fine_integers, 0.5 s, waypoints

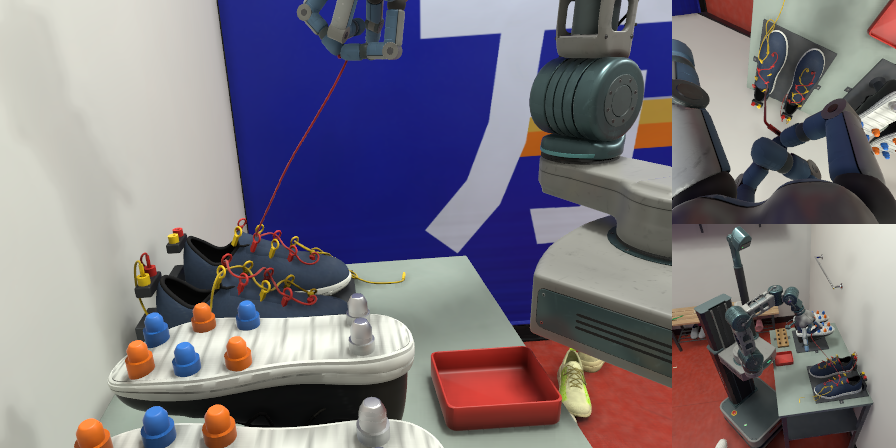R 414 240 395, 35 24 -91, -46 89 6, 83, tips 0 -126 136, 7 0 130, 0 -24 98, -8 0 130. Base. Camera -122 708 433, 72 -60 -34, -66 -75 -7
41379,23995,39471,-6265,26528,2234,8336,0,-12618,13576,747,0,12984,0,-2381,9796,-812,0,13009,0,0,0

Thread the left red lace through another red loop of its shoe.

41245,23950,39693,-6262,26541,2197,8340,0,-12608,13599,175,0,12449,0,-2393,9795,-107,0,12379,-1,2,1
